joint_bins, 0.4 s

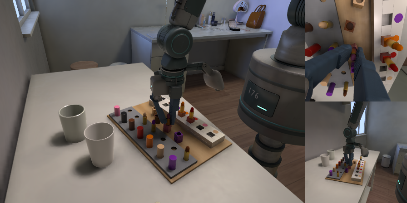R joints 0 45 112 1 24 -84, 523 5 50, -3 1 -100, -99 12 3, 12. Torso joints 248. Base. Camera 765 482 419, -31 -81 -50, -94 34 3

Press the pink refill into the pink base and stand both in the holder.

128 136 124 128 125 128 1 128 128 128 128
